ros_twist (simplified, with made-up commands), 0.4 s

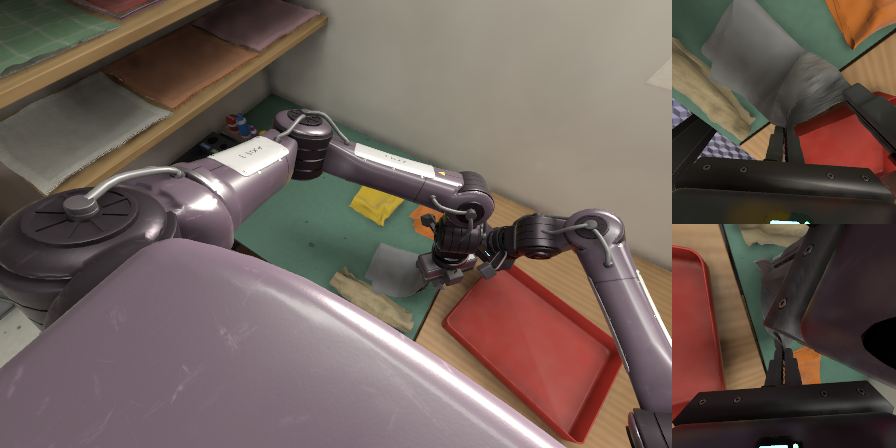R 527 -53 129, 6 39 -92, 8 91 40, 2. L 428 -42 124, 0 -16 -99, 74 -66 11, 3. Base. Head 35 59. Camera 112 38 762, 41 29 -86, 57 -82 0

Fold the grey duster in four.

right_twist: {linear: {x: -0.020, y: 0.112, z: 0.015}, angular: {x: 0.04, y: -0.10, z: -0.03}}
right_gripper: {position: 0.000}
left_twist: {linear: {x: -0.019, y: 0.095, z: 0.016}, angular: {x: -0.32, y: -0.02, z: -0.07}}
left_gripper: {position: 0.001}
cmd_vel: {linear: {x: 0.000, y: 0.000}, angular: {z: 0.000}}
head: {pan: 0.00, tilt: 0.00}
